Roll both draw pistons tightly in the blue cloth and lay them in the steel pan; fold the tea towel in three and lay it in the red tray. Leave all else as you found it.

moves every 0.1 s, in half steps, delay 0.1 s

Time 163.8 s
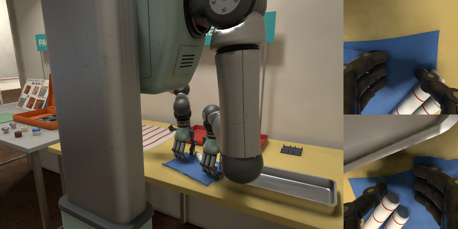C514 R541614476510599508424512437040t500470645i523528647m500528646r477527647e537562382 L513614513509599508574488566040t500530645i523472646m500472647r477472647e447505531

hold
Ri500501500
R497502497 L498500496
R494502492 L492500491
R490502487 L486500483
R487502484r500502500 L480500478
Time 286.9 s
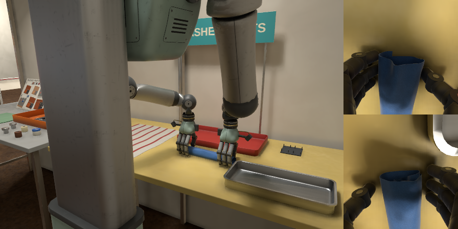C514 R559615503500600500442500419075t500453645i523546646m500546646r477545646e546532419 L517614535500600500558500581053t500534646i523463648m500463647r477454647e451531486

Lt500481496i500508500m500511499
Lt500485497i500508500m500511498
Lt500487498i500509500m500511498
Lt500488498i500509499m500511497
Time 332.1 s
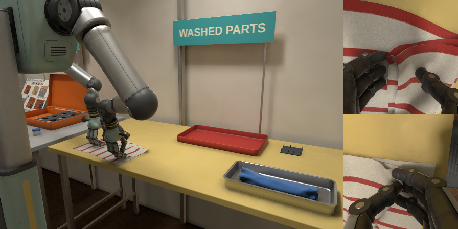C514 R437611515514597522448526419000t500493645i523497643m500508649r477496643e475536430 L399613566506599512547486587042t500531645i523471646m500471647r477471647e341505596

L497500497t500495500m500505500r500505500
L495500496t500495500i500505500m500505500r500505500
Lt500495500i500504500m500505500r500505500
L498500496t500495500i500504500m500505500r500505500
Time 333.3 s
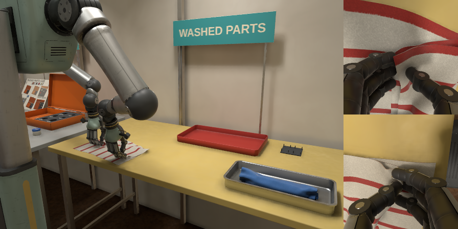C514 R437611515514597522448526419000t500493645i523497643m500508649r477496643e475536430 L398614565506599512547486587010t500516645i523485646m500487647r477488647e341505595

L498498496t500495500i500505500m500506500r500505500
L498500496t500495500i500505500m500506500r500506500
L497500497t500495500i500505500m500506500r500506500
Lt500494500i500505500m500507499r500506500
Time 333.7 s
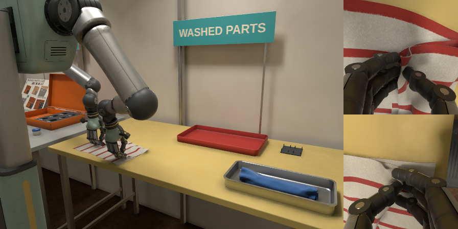C514 R437611515514597522448526419000t500493645i523497643m500508649r477496643e475536430 L398614564506599512547486587001t500511646i523491647m500492648r477494647e341506595

Lt500498499i500505500m500505499
Li500505500m500504498
Li500505500
L497496500t500493497i500501499m500506497r500502499
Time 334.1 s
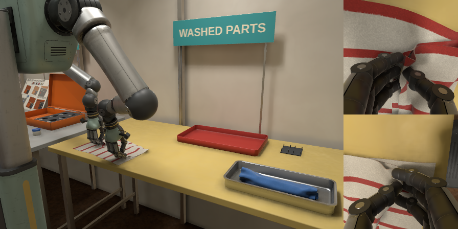C514 R437611515514597522448526419000t500493645i523497643m500508649r477496643e475536430 L397614564506599512547486587001t500512646i523495647m500493649r477499647e341506595

L497490500t500487495i500502498m500509497r500505498
L496484502500502500500t500482492i500505497m500512495r500507496
L496480502500504500500t500481491i500505497r500507496
L496476502m500514494
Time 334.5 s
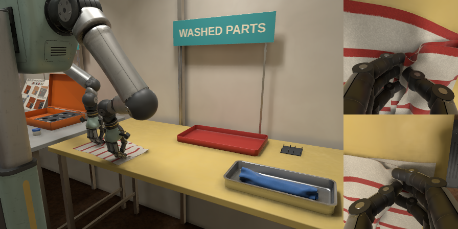C514 R437611515514597522448526419000t500493645i523497643m500508649r477496643e475536430 L397612565506599512548486587000t500509646i523500645m500492649r477504644e340504596

L496476502500502500500r500502499
L497480503500502500500t500484492
L497484503
L497490500500502500500
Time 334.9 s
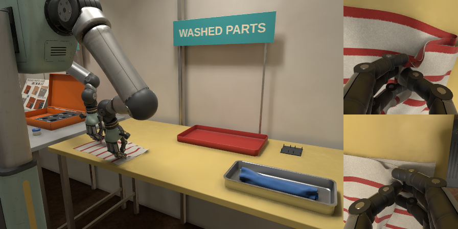C514 R437611515514597522448526419000t500493645i523497643m500509649r477496643e475536430 L396607565507599512550487586000t500508645i523502643m500491649r477506643e339501597

hold
hold
hold
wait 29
R502486507 L497488503504500498500
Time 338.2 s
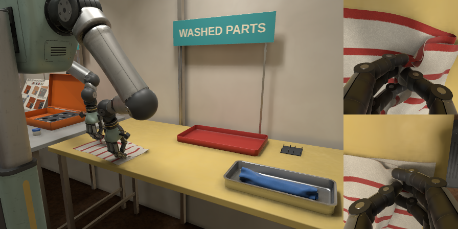C514 R437611515514597522448526419000t500493644i523497643m500509649r477496643e475536430 L396607565507599512550487585000t500508645i523502643m500491649r477506643e339501597

R507468514503500497500 L495474509507502495500
R509452521505500497500 L493460515510504495500
R512440529505500497500 L490452521511504493500
R520438535505500497500 L491448523512504492500e483464514
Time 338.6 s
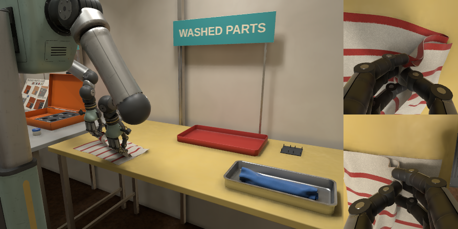C514 R439603519515596525449529419000t500493644i523497643m500509649r477496643e458543426 L396601568510598517551481584000t500508645i523502643m500491649r477506643e336497600

R523442538504500495500 L492450525512502492500
R526446543504500495500 L494454526511502493500
R529450546504500495500e391524557 L496456526510500495500
R532448548504500495500e423516566 L499454526511500493500
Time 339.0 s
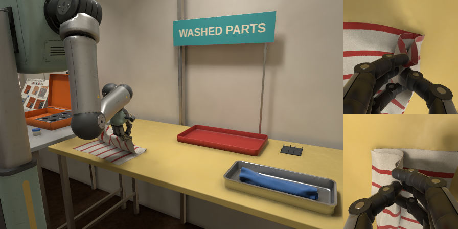C514 R444592527516595528449532420000t500493644i523497643m500509649r477496643e425551433 L394590574516596524551471581000t500508645i523502643m500490649r477506643e333490602

R532446548505500494500e445512568 L501454524511500493500
R529446546508500494500 L502452523510500495500
R528446545508500494500 L503452518510500495500e506458508
R521458534507502495500 L504460514508500496500e515456507
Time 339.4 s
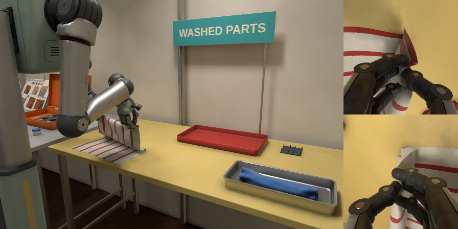C514 R451582537519593531450536421000t500493644i523497643m500509649r477496643e416553444 L395581579520593530550464579000t500508645i523502643m500490649r477506643e331486603

R516468524505502497500 L505470510507500498500e513468506
R509482511 L500484503e505484504
R502494501501500498500 Le502494501
R500498497
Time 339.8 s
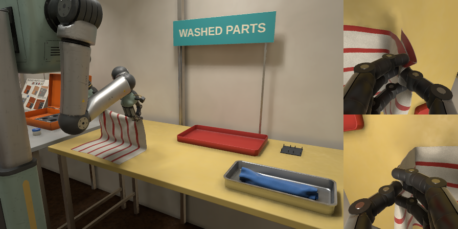C514 R454575543521592534451540423000t500493644i523497643m500509649r477496643e414553451 L395575582522591534549459577000t500508645i523502643m500490649r477506643e333479604

hold
hold
hold
hold
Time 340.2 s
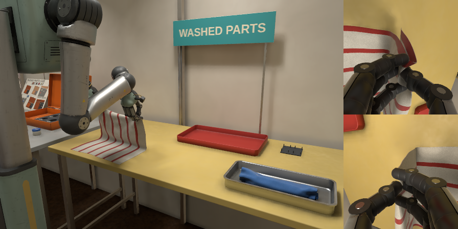C514 R454575543522591534451540423000t500493644i523497643m500509649r477496643e415553451 L395575582521591535549459577000t500508645i523502643m500490649r477506643e333479604

L503498497
R500500497
hold
hold
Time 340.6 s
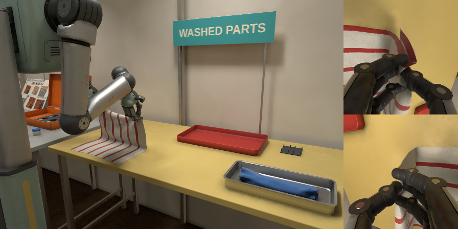C514 R454575543522591534451541423000t500493644i523497643m500509649r477496643e415553451 L395575582521591535549459577000t500508645i523502643m500490649r477506643e333479604

hold
hold
hold
hold
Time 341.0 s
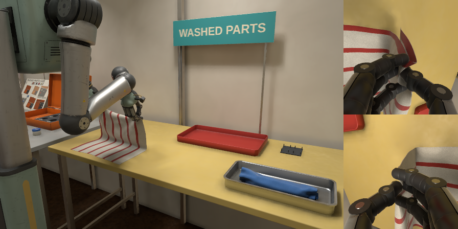C514 R454575543522591534451540423000t500493644i523497643m500509649r477496643e415553451 L395575582521591535549459577000t500508645i523502643m500490649r477506643e333479604

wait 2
R493508486 L492508488497500500500
R484520473499500502500 L485518477
R472534458495500503500 L478530463496500502500
R467542449493500505500 L473540454495500503500
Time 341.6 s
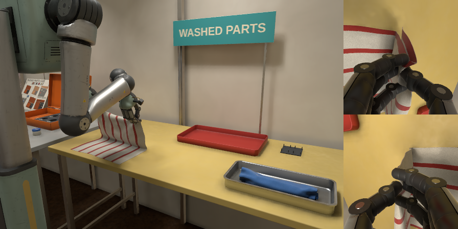C514 R452578539521592533450539423000t500493644i523497643m500509649r477496643e416553447 L393578579521592533549461578000t500508645i523502643m500490649r477506643e333480604

R463548445493500505500 L470548449493500505500
R464550446495500503500 L469548447495500503500e508538491
R466552448495498503500 L467550449495500503500
R466554448496498505500 L467552449495500503500
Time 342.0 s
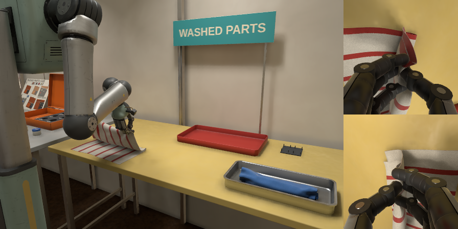C514 R443590526519594528450534420000t500493644i523497643m500509649r477496643e432550429 L386590567518594528551467580000t500508645i523502643m500490649r477506643e334491602

R468556452495500506500 L469554450495500503500
R471562454492500506500t500514493 L470558451493500505500
R473564461492500506500 L474562460493500505500
R480564465493500505500 L477562468495500503500e490532487
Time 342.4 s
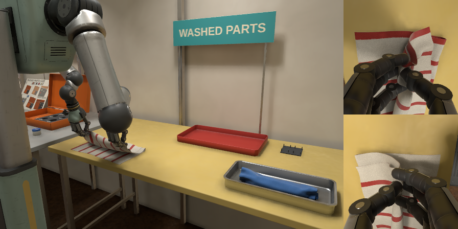C514 R437603516516596524449528419000t500493644i523497643m500509649r477496643e464541428 L380603557515596524551472581000t500507645i523502643m500490649r477506643e333501598

R488548477496500505500 L486546480496500502500
R496532486 L492530488
R495516493 L495512493
hold
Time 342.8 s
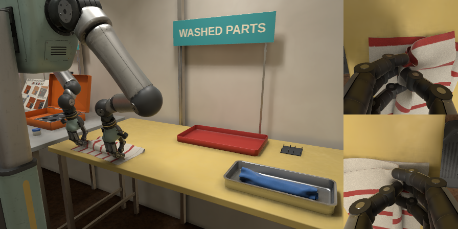C514 R435611513514597522448526419000t500494644i523497643m500509649r477496643e479534434 L378611554514597522552474582000t500507645i523502643m500490649r477506643e333504597

hold
hold
hold
Re506502515
Re517498533 L498500499
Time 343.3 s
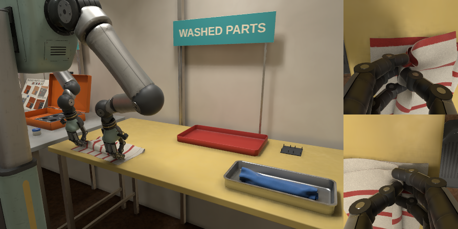C514 R435611513514597522448526418000t500494644i523497643m500509649r477496643e480533435 L378610554514597522552474582000t500507645i523502643m500490649r477506643e332504597

Re525492542
Re524488543
Re524486546
Re524484549
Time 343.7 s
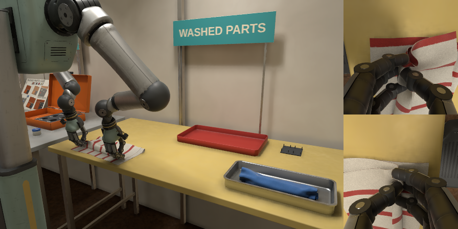C514 R435611513514596522448526419000t500494644i523497643m500509649r477496643e486531445 L378611554514597522552474582000t500507645i523502643m500490649r477506643e332505597

Re524482552
R498500499e523478553 L498498499
Re522476555
Re520476556
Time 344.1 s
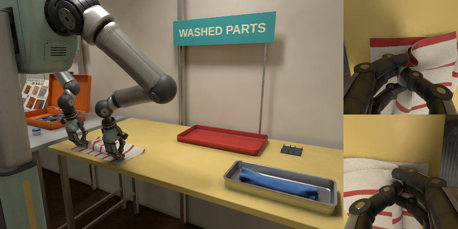C514 R435611513514596522449527418000t500494644i523497643m500509649r477496643e490527453 L378610554514597522552474582000t500507645i523502643m500490649r477506643e332505597

Re519474558
R498500499499500502500e516470561
Re515468563
Re511468564
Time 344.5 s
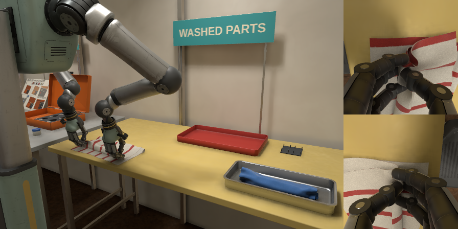C514 R435611513514597522448526418000t500494644i523497643m500509649r477496643e495520469 L378610554514597522552474582000t500507645i523502643m500490649r477506643e332504597

R498498499e508466567
Re504462569
Rt500513493e500462568 Lt500485492m500515494
R500500497t500506496i500506502m500492496r500506502 L497500497499500502500t500493495i500494501m500509495r500494501
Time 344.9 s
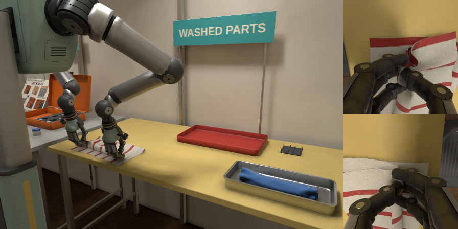C514 R435611513514597522448526418000t500494644i523497643m500509649r477496643e497512483 L378610554514597522552474582000t500507645i523502643m500490649r477506643e332504597

R498500496t500492499i500517503m500505497r500517503 Lt500507498i500483503m500496497r500481503
R497500495497500500500t500483501i500523503m500513498r500519503 L498498496499500502500t500516500i500483503m500488498r500476503
R497498495496500502500t500481501i500520502m500514498r500521502e499496507 L498498493497500500500t500518501i500481502m500486499r500482502
R498498496t500487501 L497500495497500500500m500490500r500486501
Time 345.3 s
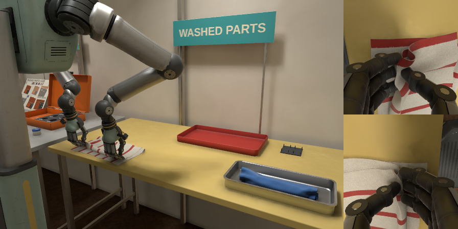C514 R435611513514597521448525418007t500488644i523511646m500513647r477509646e496512484 L378611554513597521552475582007t500512644i523489646m500487646r477492646e332505597

R497500497499500502500m500505500 L495500496497500503500t500507501
R497500495497500503500 L495500496497500503500t500502500
R497500495496500502500 L498498496
R495498493 L495498493497500500500r500499500
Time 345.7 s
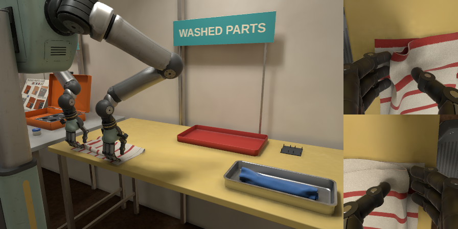C514 R435611512512598519448522418030t500475645i523523647m500523646r477523647e497511484 L377611553511598519552478582030t500524645i523477646m500477647r477478647e332504597

R493498489499500502500 L493498489496500502500
R490500487497500503500 L490500487
R489500483 L488500480499500502500
R488500480497500500500 L487500478499500502500
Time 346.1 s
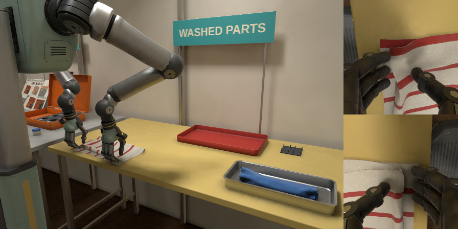C514 R433611510510598517448520417031t500475645i523523647m500523646r477523647e496512484 L375611550510598517553480583029t500524645i523477646m500477647r477477647e332505596

R488498480497500500500 L488498480497500500500
R489492483499500502500 L487492481496500502500
R490484487499500502500 L489484485
R497466497497500500500e501486524 L498466493
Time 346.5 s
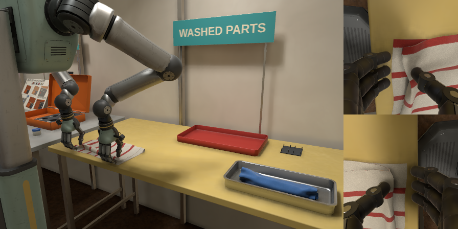C514 R431610506510598516447518417031t500475645i523523647m500523646r477523647e496513484 L373610546509598515553483583029t500524645i523477646m500477647r477477647e332506596

R507450511496500502500e506468536 L506450508499500502500
R526456540493500505500e520450522 L524456536493500505500
R542474565489500507500 L541474560489500507500
R555482583486502507500 L553482579487500510500
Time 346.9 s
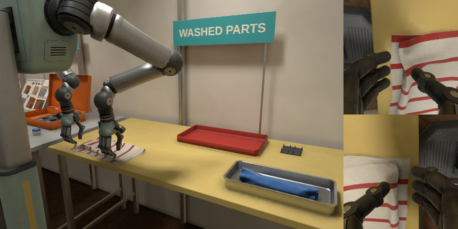C514 R434602511507599512447514416031t500475645i523523647m500523646r477523647e499504488 L376602551507599511553486584029t500524645i523477646m500477647r477477647e332498599

R560488590485500508500 L557488585485500511500e508454515
R560492590487500510500 L558492586487500510500e517462511
R557496585491500508500 L557496582490500505500e522474505
R543500567 L547500566495500503500
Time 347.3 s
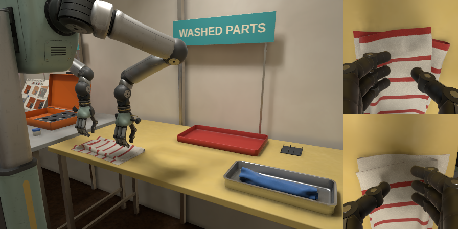C514 R447600530501600501446502416031t500475645i523523647m500523646r477523647e501496491 L388600569500600502554498584030t500524645i523477646m500477647r477477647e335490602

R528504545 L532504546
R515502523500500500500 L518502525
L505500507
R498498499
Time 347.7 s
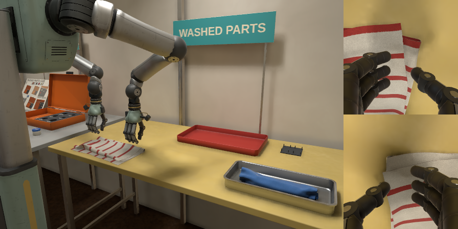C514 R453601539500600500447499416031t500475645i523523647m500523646r477523647e500495493 L395600578499600500554501584030t500524645i523477646m500477647r477477647e337489602

hold
hold
hold
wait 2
L497500497
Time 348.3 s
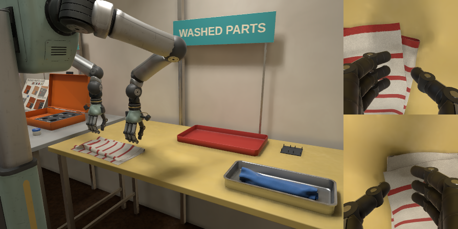C514 R452601539500600500447500416031t500475645i523523647m500523646r477523647e500496493 L395601578499600500554500584030t500524645i523477646m500477647r477477647e337490602

hold
hold
hold
R500502500t500496500i500504500m500503500r500504500 L500500500t500504500i500496500m500496500r500496500
R499504502t500493500i500507500m500507500r500507500 L500502500t500508500i500493500m500493500r500493500
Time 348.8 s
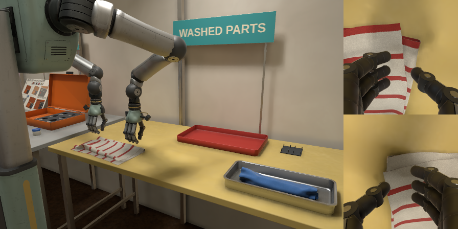C514 R453601539500600500446500416032t500474645i523524647m500524646r477524647e500496493 L394601578499600500554500584031t500525645i523476646m500476647r477477647e337490602

R496506505t500490500i500510500m500510500r500510500 L503504500t500510500i500490500m500490500r500490500
R495508506i500508500 L504508498t500511500i500489500m500489500r500489500
R495508506 L504508498
R495508506 L504508498
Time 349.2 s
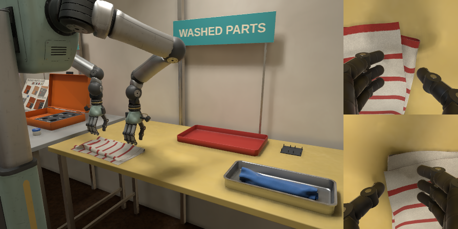C514 R452603540500600500446500416050t500466645i523533647m500533646r477533647e499497495 L395603578499600500554500584053t500536645i523465646m500465647r477465647e338491601

R498508506 L506508500t500503500
R498508506 L504508498
R496508505 L504508498
R495510506 L504508498
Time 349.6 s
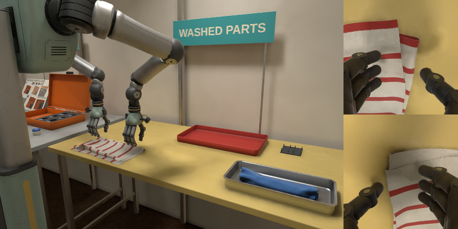C514 R451605542500600500447500416051t500465645i523534647m500534646r477534647e498498496 L396604578499600500554500584057t500538645i523463646m500463647r477464647e339492601

R496510507 L504508498
R496508507 L504508498
R495508506 L504508501
R496508505 L503508500
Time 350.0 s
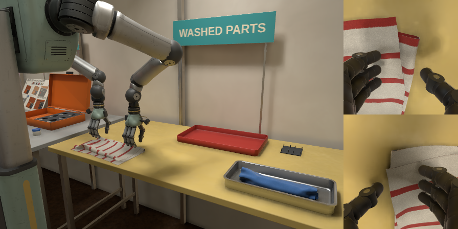C514 R451607544500600500446500416051t500465645i523534647m500534646r477534647e496499497 L398607579499600500554500584057t500538645i523463646m500463647r477464647e341494600

R496506505 L503506497
R497504503 L501504498
hold
hold
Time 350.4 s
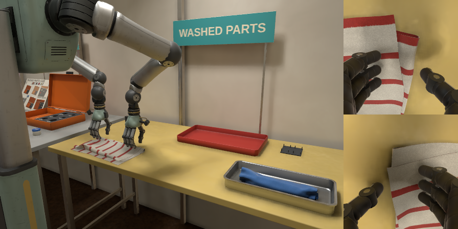C514 R450609545500600500447500416051t500465645i523534647m500534646r477534647e495500498 L398608579499600500554500584057t500538645i523463646m500463647r477464647e342494600

hold
R498512499 L500512497
R498524499 L500526497
R498530499 L498530499
R501528498 L500526500
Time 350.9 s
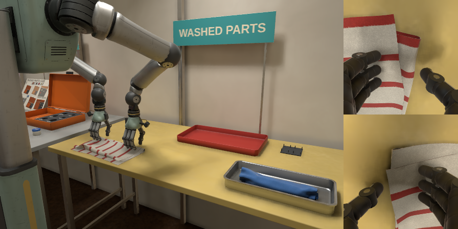C514 R450612545500600500447500416051t500465645i523534647m500534646r477534647e494503498 L398612578499600500554500584057t500538645i523463646m500463647r477464647e342497599

R500518497 L498518499
hold
L498502499
Rr500501500 Lr500499500
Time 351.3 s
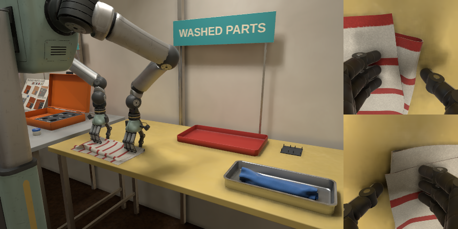C514 R450615545500600499447499416051t500465645i523534646m500534646r477533646e493503499 L398614579499600500554500584057t500538645i523463646m500463646r477464646e343498598

Rt500501500i500499500m500499500r500499500 Lt500498500i500501500m500502500r500501500
R497504495t500505500i500495500m500495500r500495500 L497500495501500498500t500495500i500505500m500505500r500505500
R495502493 L495500493
R496502492t500505500r500495500 L495500493t500495500i500505500m500505500r500505500
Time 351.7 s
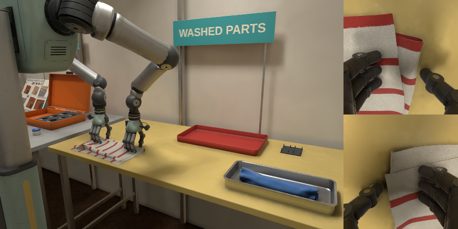C514 R450615544499600499447499415047t500467645i523532646m500532646r477531646e493503498 L398615578500600500554500584052t500536645i523466646m500466646r477466646e342498598

R495502493t500505500i500496500m500496500r500496500 L495500493t500495500i500504500m500505500r500504500
R495502493t500505500i500496500m500496500r500496500 L497500495t500495500i500504500m500505500r500504500
R495502493t500505500m500496500r500496500 L497500495t500495500i500504500m500505500r500504500
R497502495t500505500i500496501m500496501r500496501 L497500495t500495500i500504500m500505500r500504500
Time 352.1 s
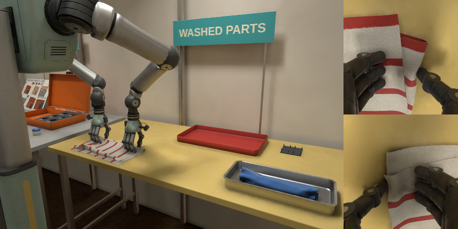C514 R449615543500600499447499415037t500472645i523527646m500527646r477527646e494504498 L398614577500600500554500584042t500531645i523471646m500471646r477471646e342498598

R497502495t500505500m500496501r500496501 L497500495t500495500i500504500r500504500
R496502492t500505500i500496500m500496500r500496500 L497500495t500495500i500504500m500504500r500504500
R496504492t500505500i500496500m500495500r500495500 L495500496t500495500i500504500m500504500r500504500
R497504495t500505500i500496500m500495500r500495500 L494500495t500495500i500504500m500504500r500504500
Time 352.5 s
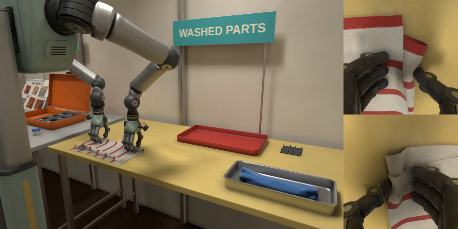C514 R449615542500600500447499415029t500477645i523523646m500523647r477523647e494504498 L397614576500600500554500584034t500526645i523475646m500475646r477475646e342499598

R497502495t500505500i500496500m500496500r500495500 L495500493t500495500m500504500
R497504495t500505500i500496501m500496500r500495500 L497500495t500495500i500504501m500504501r500504501
R498504493t500505500i500497501m500496500r500495500 L497500495t500495500i500503501m500504501
R498502493t500505500i500497500m500496500r500496500 L497500495t500495500i500504500m500504500r500504500
